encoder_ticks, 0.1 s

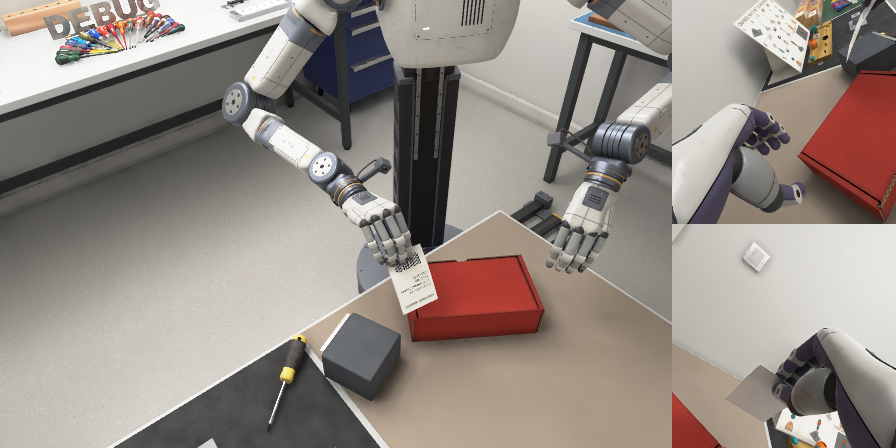R joints 2 44 -28 113 -17 -10 57, 546 -166 210, 66 35 -67, 59 31 74, 0, tips 15 43 123, 20 54 125, 4 53 125, -12 51 121, -28 51 109. L joints 46 52 -70 109 43 -36 34, 532 123 162, 10 -23 -97, -83 52 -21, 50, tips 15 -14 124, 21 -80 126, 4 -80 125, -13 -79 122, -27 -82 109. Torso joints 716. Base. Camera 1159 -273 864, -74 -1 -68, 6 100 -7
2071,2550,1727,3333,1851,1938,2695,0,15,43,123,20,54,125,4,53,125,-12,51,121,-28,51,109,2567,2639,1252,3289,2532,1642,2432,50,15,-14,124,21,-80,126,4,-80,125,-13,-79,122,-27,-82,109,716,0,0,2048

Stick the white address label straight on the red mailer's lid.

2028,2405,1713,3380,1733,1804,2658,0,17,56,118,20,44,121,4,48,123,-12,51,121,-28,52,109,2566,2639,1252,3289,2532,1642,2432,51,15,-14,124,21,-80,126,4,-80,125,-13,-80,122,-27,-82,109,716,0,0,2048
